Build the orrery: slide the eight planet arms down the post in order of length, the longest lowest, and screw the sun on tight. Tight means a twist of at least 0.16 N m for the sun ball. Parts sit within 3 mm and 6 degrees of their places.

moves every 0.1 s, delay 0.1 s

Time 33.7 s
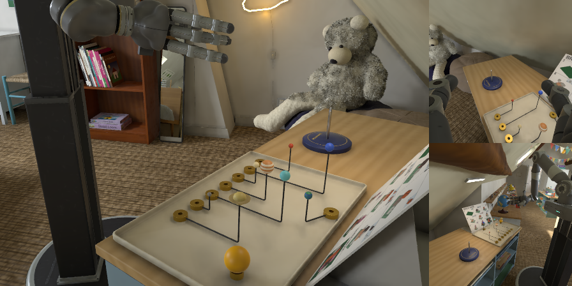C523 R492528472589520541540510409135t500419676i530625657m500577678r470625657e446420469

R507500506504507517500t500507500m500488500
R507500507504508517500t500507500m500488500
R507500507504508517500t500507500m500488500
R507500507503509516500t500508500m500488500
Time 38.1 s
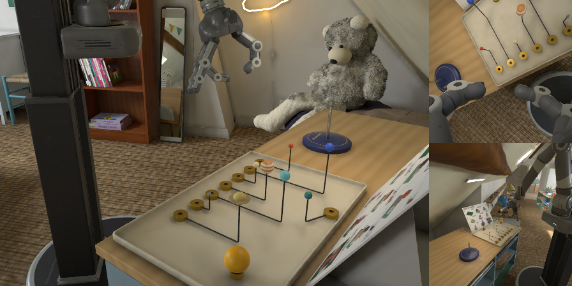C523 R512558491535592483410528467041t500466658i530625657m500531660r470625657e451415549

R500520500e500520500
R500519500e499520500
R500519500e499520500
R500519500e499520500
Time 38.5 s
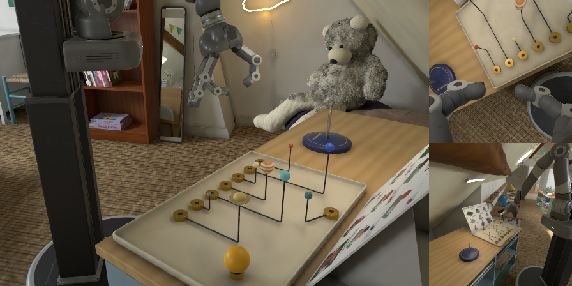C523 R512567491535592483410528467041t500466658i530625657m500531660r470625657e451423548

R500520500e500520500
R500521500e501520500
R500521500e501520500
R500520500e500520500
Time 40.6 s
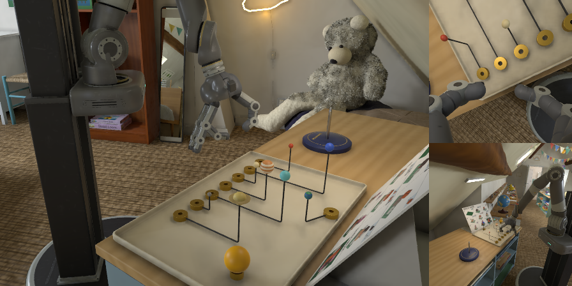C523 R513600490530594486408524468041t500466658i530625657m500531660r470625657e460461554

R513527491507500515500e553536501
R513528490507500516500e553541497
R514530492507500515500e548543495
R510529495505500510500
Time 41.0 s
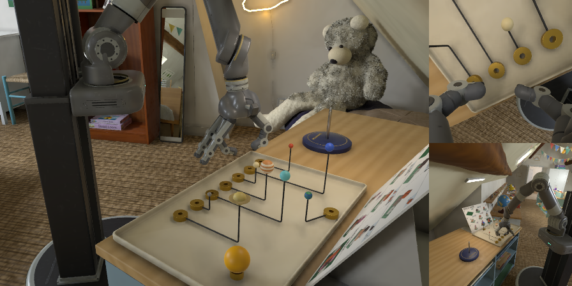C523 R518610487510599494405507470041t500466658i530625657m500531660r470625657e478473555

R505526496503500506500
R502519499
R501514500
R500506500
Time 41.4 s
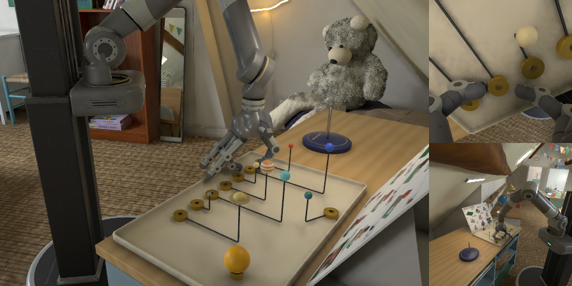C523 R521622486498600499405498470041t500466658i530625657m500531660r470625657e490486552

hold
R499501500
hold
Rt500506500m500496500
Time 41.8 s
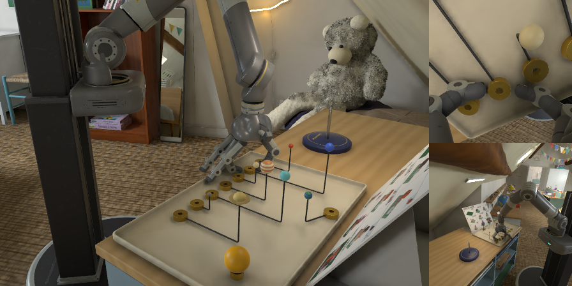C523 R521623486499600499405498470042t500466657i530625657m500531660r470625657e491487551

Rt500513500m500488500
Rm500488500
Rt500504499i500497503m500494497r500497503
Rt500506496i500493506m500487493r500493506
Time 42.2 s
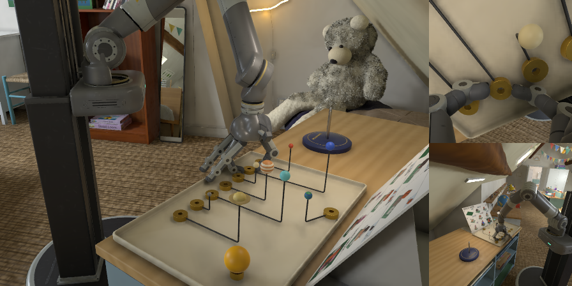C523 R521623486499600499405498470029t500473658i530625657m500525661r470625657e491487551

Rt500510494i500493506m500481489r500493506
R500500500i500492506r500492506
R500496500t500512495i500492506m500480491r500492506
R501490500i500492506r500492506
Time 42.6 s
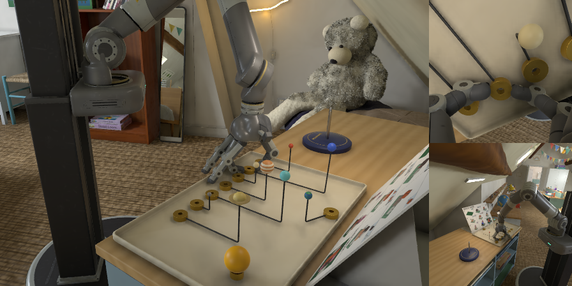C523 R521624486498600499405498470027t500474657i530618662m500524659r470617663e491487552

R501484501i500492505r500492505
R502479501i500492505r500492505
R502476502i500492505r500492505
R503476501i500492505r500492505
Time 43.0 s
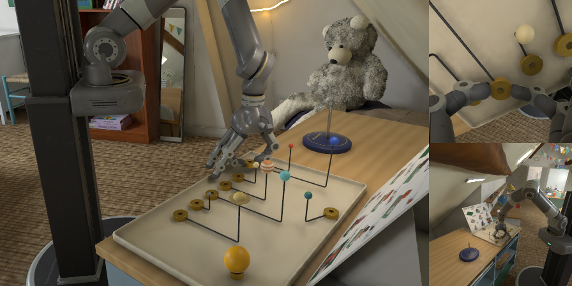C523 R521617486499600499405498470027t500474657i530608669m500524659r470607670e488483553

R502486501i500492504r500493504
R500496500
hold
Ri500496501
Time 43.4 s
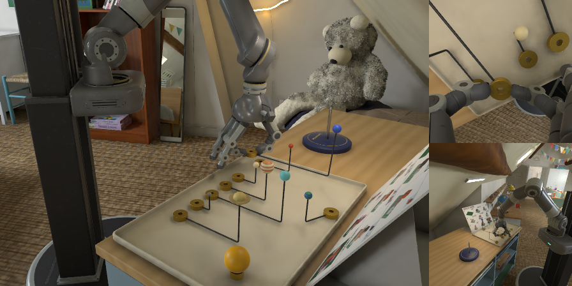C523 R522611486499600499405498470027t500474657i530598675m500524659r470599675e485480555

R501497501500499500500
R508485506
R516471512500499500500
R524464518500498500500
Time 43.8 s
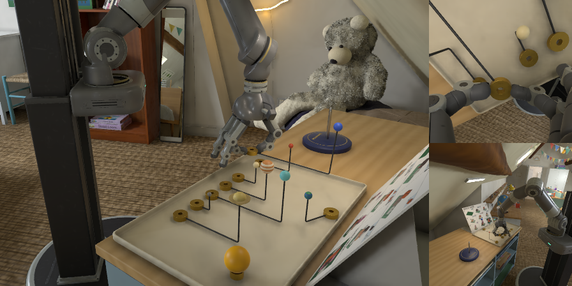C523 R523608488499600499405498469027t500474657i530594676m500524659r470598675e483479556

R530464522500497499500
R534467525500497499500
R536470527499497500500
R538474528499497500500
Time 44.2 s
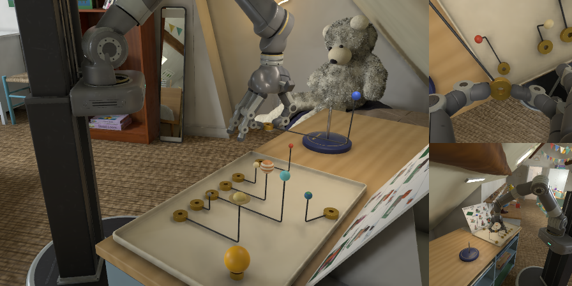C523 R536592497500600499406499465027t500474657i530594676m500524659r470598675e478475562

R539478529500496499500
R540482529500496499500
R541486531500496499500
R542491532500496499500
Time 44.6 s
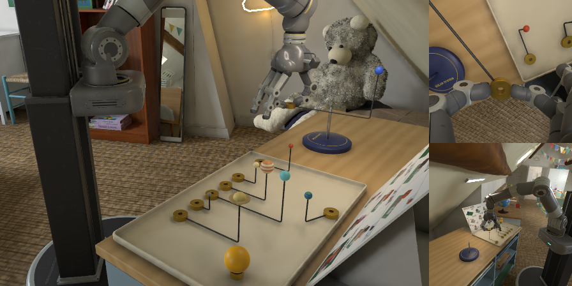C523 R553582510500600497408499460027t500474657i530594676m500524659r470598675e479478567

R542496531500497499500
R543501531499497498500
R543505532499496498500
R541508531500496498500
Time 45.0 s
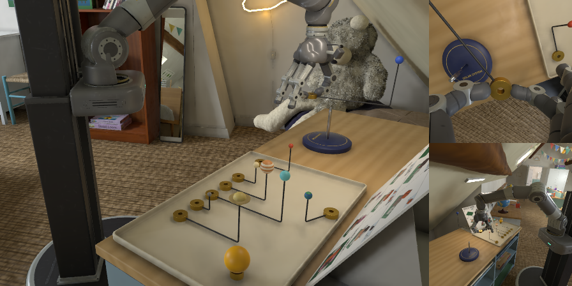C523 R572580524501600496410499456027t500474657i530594676m500524659r470598675e485487570

R538511527500497498500
R529513521500497499500
R519512513
R509507505
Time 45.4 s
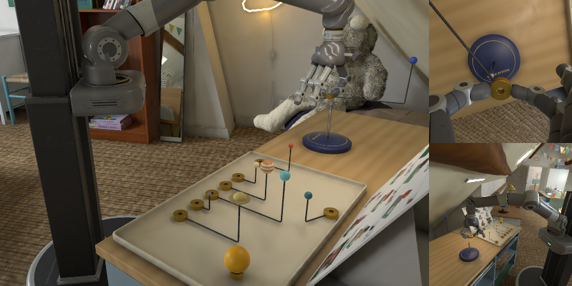C523 R588584537502600495413499451027t500474657i530594676m500524659r470598675e494499570

R503502501
hold
hold
hold
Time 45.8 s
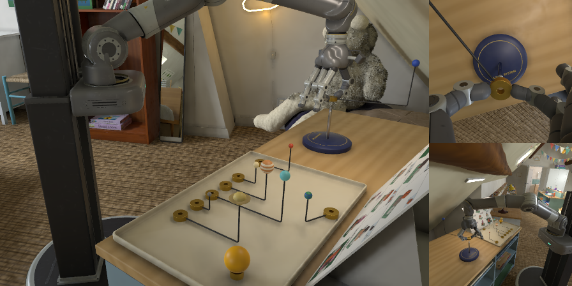C523 R591586538503600496413500451027t500474657i530594676m500524659r470598675e495502569

hold
hold
R500499499
hold
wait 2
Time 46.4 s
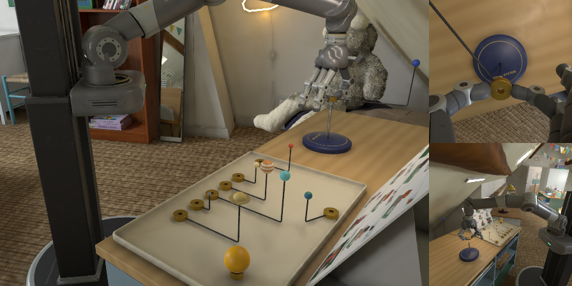C523 R591586538503600496413500451027t500474657i530594676m500524659r470598675e495501569

R500504500
R499509501t500513493m500481491r500499500
R499512501
R500511501
R500510500t500512494r500497501
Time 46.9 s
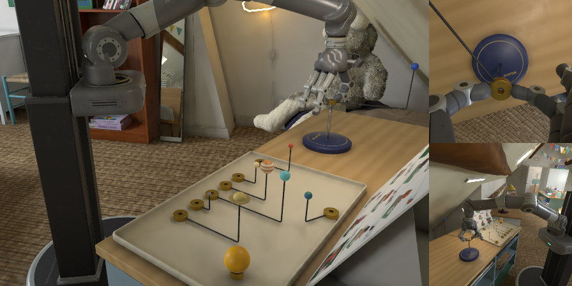C523 R591589538503600496413500451027t500474657i530594676m500524659r470597676e496502569

R500509500
R500510500
R500514500
R500521500
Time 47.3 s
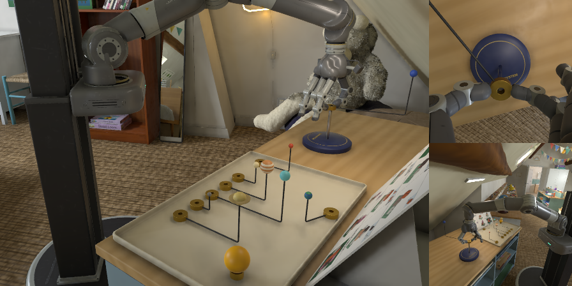C523 R591595538503600496413500451027t500474657i530594676m500524659r470595676e497505570

R499529500
R499532499
R499532499500500499500
R499530500
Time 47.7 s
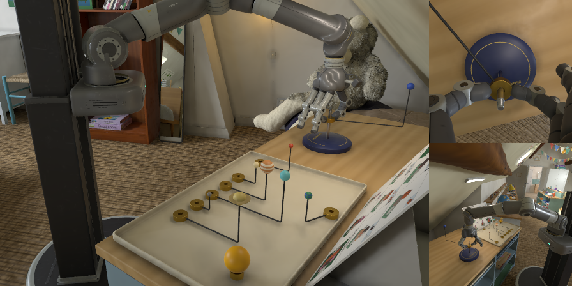C523 R591606538503600496413500451027t500474657i530594676m500524659r470594676e499509570

R499528500
R499522500
R499514500
R499507500
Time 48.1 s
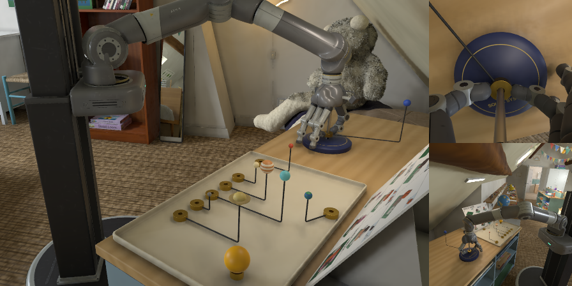C523 R591618538503600496413501450027t500474657i530594676m500524659r470594676e500515571

hold
hold
R499501499t500509496m500485494
R499500499t500503499m500494498
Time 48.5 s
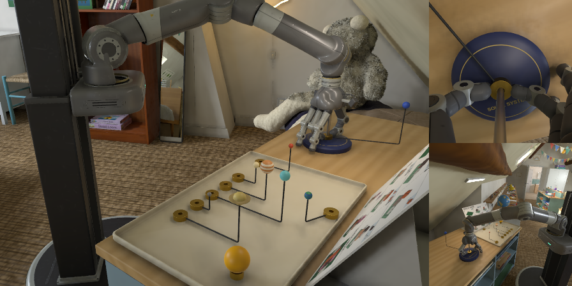C523 R591619538503600496413501451027t500474657i530594676m500524659r470594676e501516571

Rt500499500m500501500
R499498500t500498500m500502500
R499487500t500497500m500503500
R500474500t500496500m500504500
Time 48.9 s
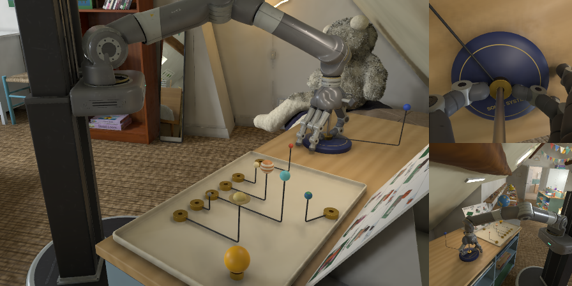C523 R591618538503600496413500451031t500472657i530594676m500526660r470594676e501515571

R500459499t500495500i500513493m500505500r500515492
R497451498i500517491r500517491
R490449493500500498500t500497501i500522487r500517490e484470505
R482453487499501496500i500514491r500516489e478464508
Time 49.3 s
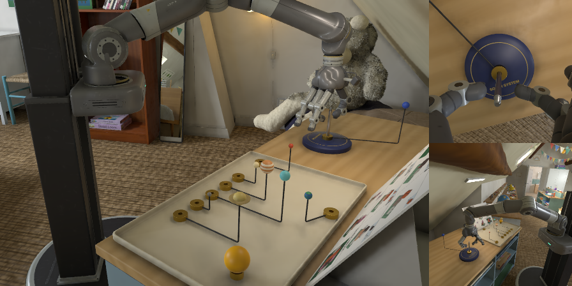C523 R590600538504600496413502451040t500467657i530608669m500531660r470608669e497506571

R472466480498502494500i500510493r500513490e472460509
R464480474498502493500i500508494r500509493
R459493470498502492500i500506495
R456501468498502491500r500502498
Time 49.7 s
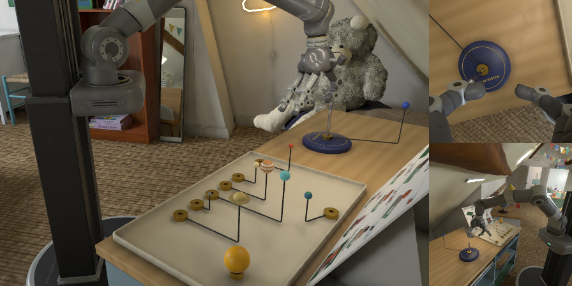C523 R577587528515599493413510452042t500466658i530622659m500531660r470623658e485489575

R455505468498502491500
R455505467498503491500i500501499r500501499
R455505467498503493500
R456506468497503494500
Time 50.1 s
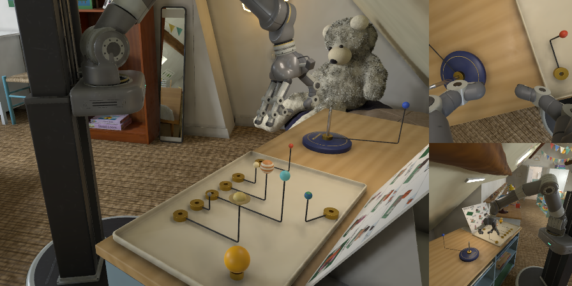C523 R557588513529595490413522455042t500466658i530624657m500531660r470625657e471473571

R456506468497503495500
R456506468498503496500
R457506467498503497500
R457505468498503499500
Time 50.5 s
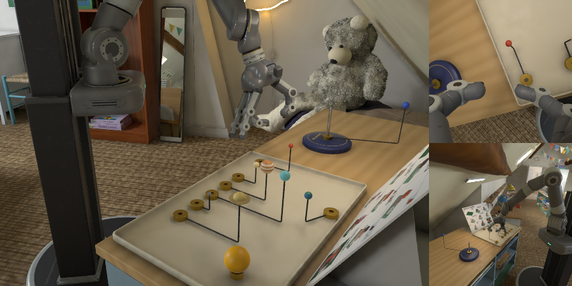C523 R538591498536592486414528458042t500466658i530624657m500531660r470625657e460462559

R457505469498503500500
R457506468497503501500
R457506467497503502500
R458506468497504503500
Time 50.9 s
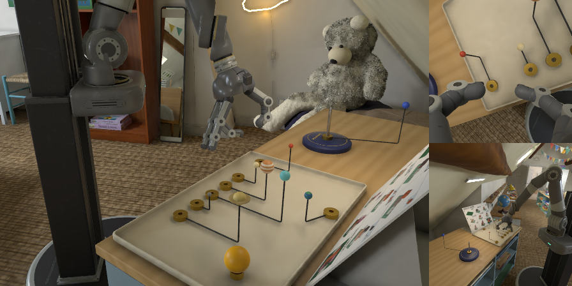C523 R518593483536591481412526460042t500466658i530624657m500531660r470625657e452456546

R458506468497504503500
R458506468497504504500
R458506468498504504500
R461506471498503504500
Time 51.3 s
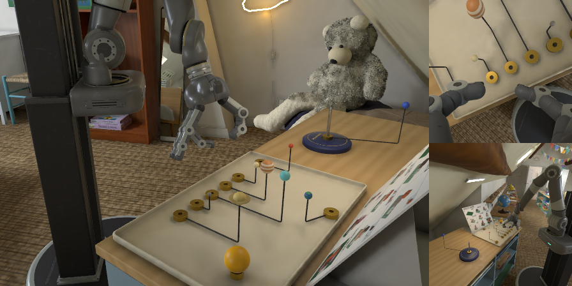C523 R499596469531592475409521464042t500466658i530624657m500531660r470625657e447453538

R469505476498503503500
R479503484498502502500
R489502492
hold
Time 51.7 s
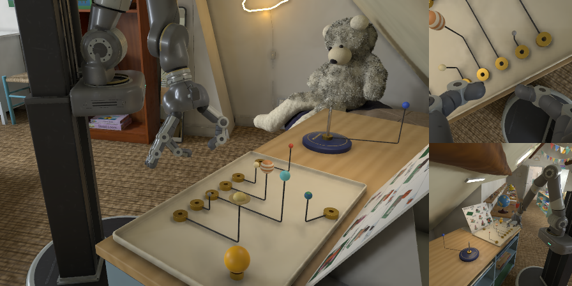C523 R487597460527592472407517467042t500466658i530624657m500531660r470625657e445453532

hold
hold
hold
hold
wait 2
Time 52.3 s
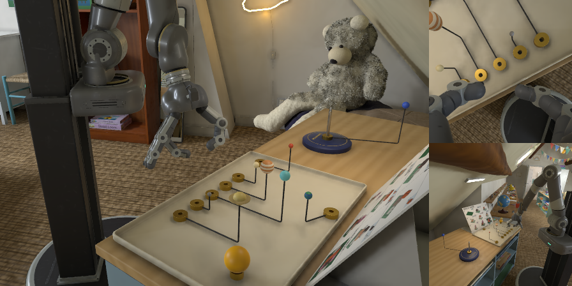C523 R487597459527592472407517467042t500466658i530624657m500531660r470625657e446453532

hold
R504510496504500504500
R508519491508500508500
R513525488510500511500e562532496
R511526487512500512500e559537489
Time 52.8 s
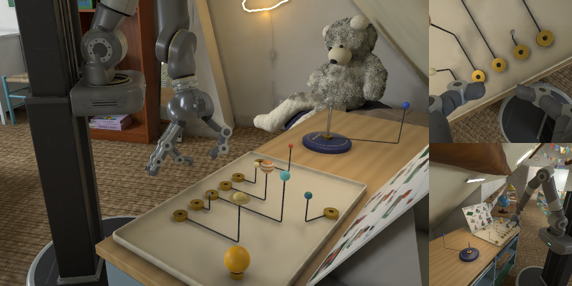C523 R489603457519596479406512468042t500466658i530624657m500531660r470625657e458458532

R510528487513500512500e553541483
R511530488511500511500e545542480
R508529492508500508500
R504526496505500504500
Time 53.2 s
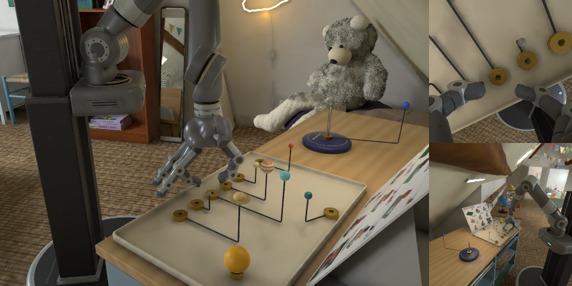C523 R494616452501600497405500469042t500466658i530624657m500531660r470625657e482476526

R501519498
R500512499500500500500
R501505500
R500502500
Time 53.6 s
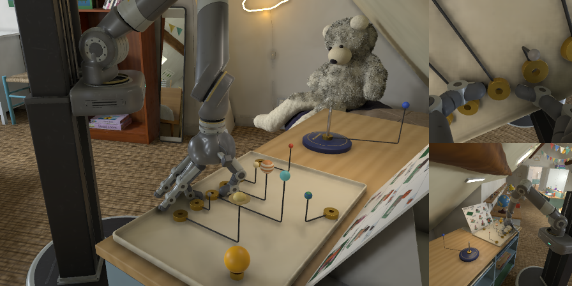C523 R494623451498600500405498469042t500466657i530624657m500531660r470625657e488484521

hold
hold
Rt500509501m500492501
Rt500512500m500488500
Rt500512500m500488500
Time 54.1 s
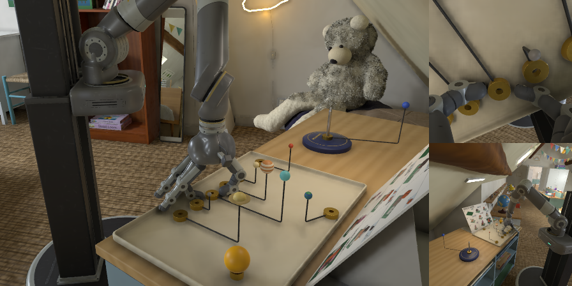C523 R494623451499600500405499469035t500470658i530624657m500528660r470625657e488484521

Rt500502498i500498502m500495497r500497502
Rt500505496i500494505m500487493r500493506
Rt500510494i500493506m500481489r500493506
R500498500t500510496i500492506m500482491r500492506
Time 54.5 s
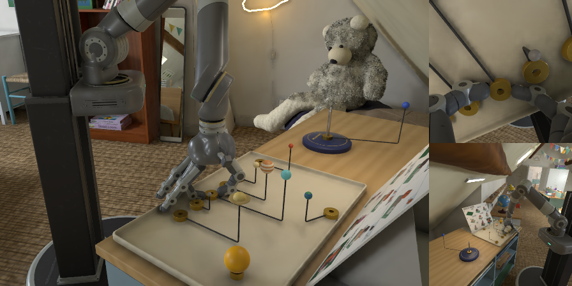C523 R494624451499600500405499469028t500473656i530621660m500524659r470620660e488484521

R500493500t500512496i500492506m500481491r500492506
R500485500i500492506m500480491r500492506
R500476500i500492505r500492505
R501467501i500492505r500492505
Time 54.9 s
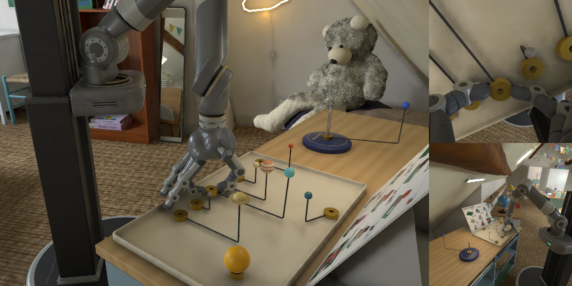C523 R494619451499600500405499469027t500474657i530612667m500524659r470611668e487482522

R502461502t500512495i500492505r500492505
R503461503500499500500i500492505r500492505
R503466503500498500500i500492504r500493504
R503477502i500493504r500496502
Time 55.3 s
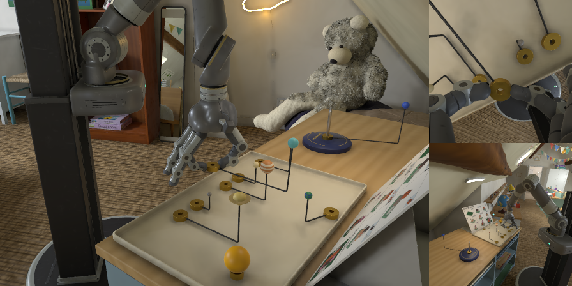C523 R495603452499600499405499468027t500474657i530602673m500524659r470601674e480474529

R501490501i500494503
hold
Rr500499500
hold
R505493504500498500500r500498501
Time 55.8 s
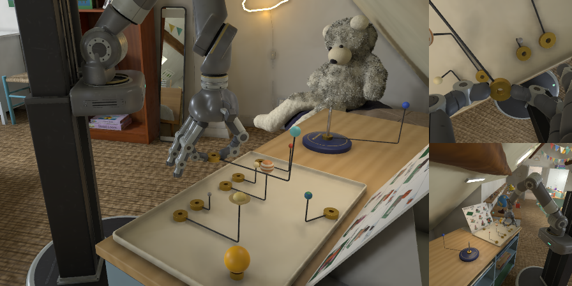C523 R496598453499600499405499468027t500474657i530595676m500524659r470598675e477471531

R513480511500495500500r500497501
R522472520500492500500
R530472528501489500500
R535478532501487500500
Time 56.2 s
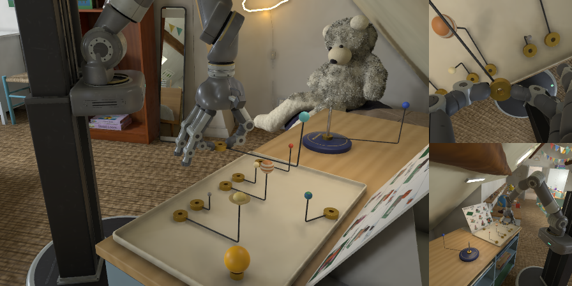C523 R501591458499600499408499461027t500474657i530595676m500524659r470594676e473468536

R538483533500486499500
R539488535500485499500
R540490535501485499500
R540492536501485500500
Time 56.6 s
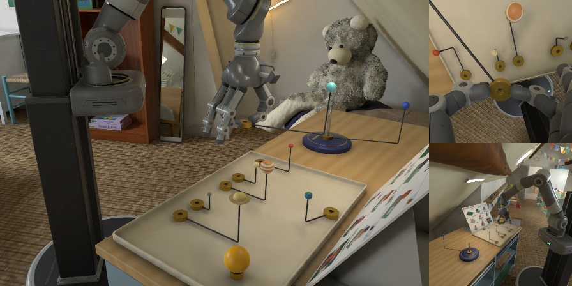C523 R518583472500600499418499442027t500474657i530595676m500524659r470594676e469465544

R540493536500485499500
R540495536500485499500
R540496536501485499500
R540498536501485499500
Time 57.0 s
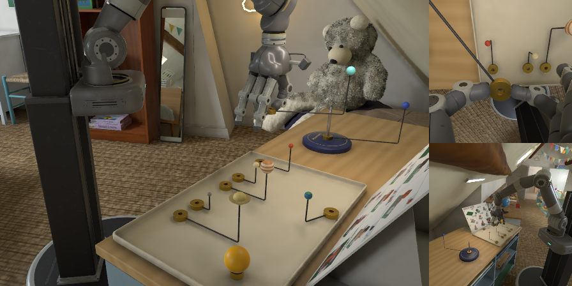C523 R536580489501600499434500425027t500474657i530595676m500524659r470594676e471467550

R540499535500485499500
R540500536500485498500
R540502536500485498500
R540504536500486499500
